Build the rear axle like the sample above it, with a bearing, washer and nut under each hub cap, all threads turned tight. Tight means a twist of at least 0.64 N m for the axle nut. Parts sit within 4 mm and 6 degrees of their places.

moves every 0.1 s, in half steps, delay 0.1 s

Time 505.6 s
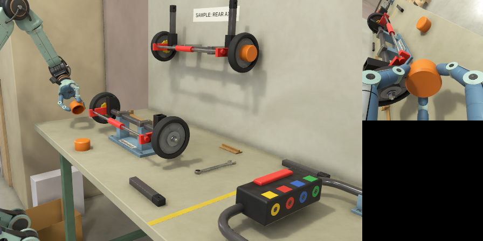C515 R387576600551550430456585529048t500470646i528516646m471518646e331476592

R522498544454482515500
R523500543454482515500
R527502535455484516500
R533502530455488516500
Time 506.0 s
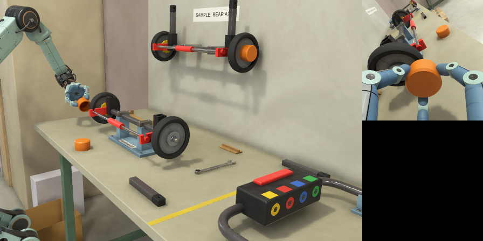C515 R392575609556531423444582492048t500470646i528516646m471518646e335487605

R537504525454490518500
R541506521454490518500
R543508515454492518500
R542510511457496518500
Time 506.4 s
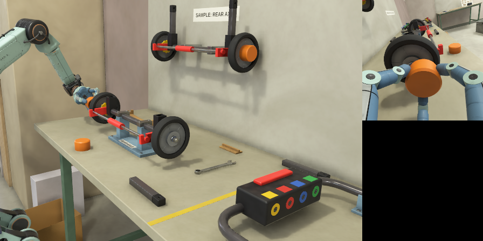C515 R400575614559512420435565462048t500470646i528516646m471518646e340499613

R533516503469498513500
R522520496483498506500
R511512497492498503500
R504504498497498500500
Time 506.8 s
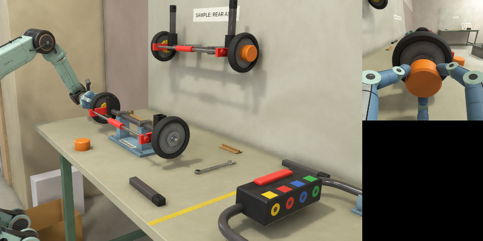C515 R407578615559500419430550449048t500470646i528516646m471518646e345510617

hold
hold
R505496494506500505500
R509490487513500509500
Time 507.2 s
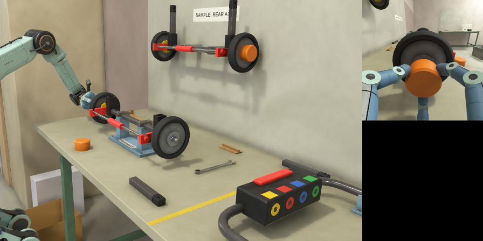C515 R407579615560501420430550449048t500470646i528516646m471518646e345510617

R512488481515500511500
R512490484515498511500
R511494485510498507500t499528487
R509498487
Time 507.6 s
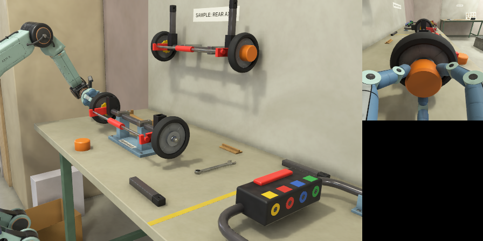C515 R410577611560513421427550453048t500470646i528516646m471518646e345503612

R508500491
R504504496499500499500
R501506499496500496500
R501506499491500495500
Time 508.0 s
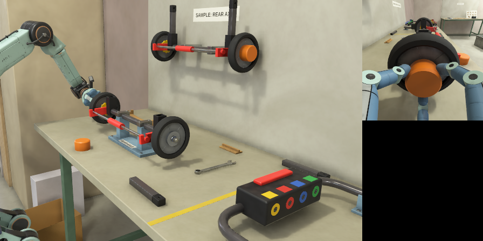C515 R411577609560513421427550453048t500470646i528516646m471518646e346501611

R501506499488500492500
R503506497488500492500
R501504499493500493500
Ri462481477m538478475
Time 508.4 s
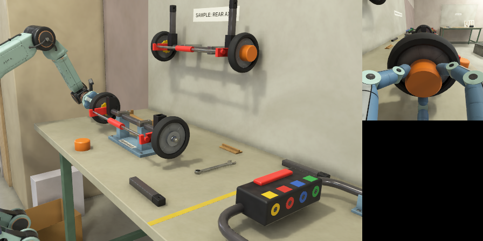C515 R412578609560503420430550449048t500470646i528516646m471518646e347506613

hold
R500500500
R501500499t499532484i459479473m542476471
R504500493t499534482i456477469m544474467
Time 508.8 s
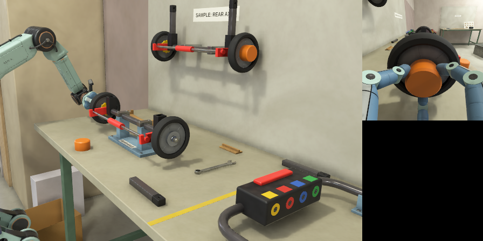C515 R411578609560502420430550449048t500470646i528516646m471517646e347507614

R508500488t499535481i456476468m545474466
R511500485497500500500
R511500485
R513500482
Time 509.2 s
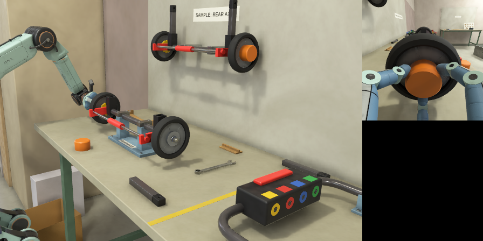C515 R412578607560501420430550448048t500471645i527516646m471517645e348507613

R516500479
R516500479t500536480i457474468m544474469
R515502481499502499500
hold
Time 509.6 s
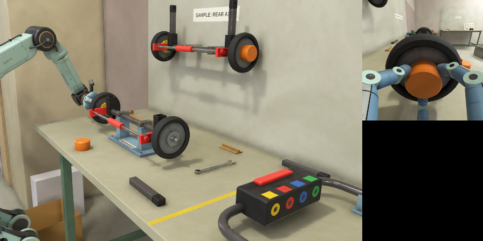C515 R413578607560501420430550448048t500471645i527516645m471517645e349507613

R513500480500500500500
hold
hold
hold
